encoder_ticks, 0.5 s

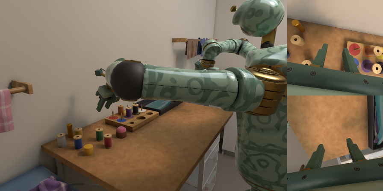R joints 132 55 -102 136 -109 103 -43, 387 -205 1002, 14 1 -99, 99 -1 14, 55. L joints 112 47 -101 97 -133 75 34, 659 251 972, 58 -2 -81, -3 -100 0, 37. Torso joints 243. Base. Camera 48 774 1238, 58 -77 -26, -80 -60 -1
3545,2679,886,3596,802,3216,1561,55,3327,2584,903,3146,540,2898,2433,37,243,0,0,2048

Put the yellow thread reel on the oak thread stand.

3544,2678,885,3596,802,3216,1562,55,3316,2655,898,3072,617,2825,2308,40,243,0,0,2048
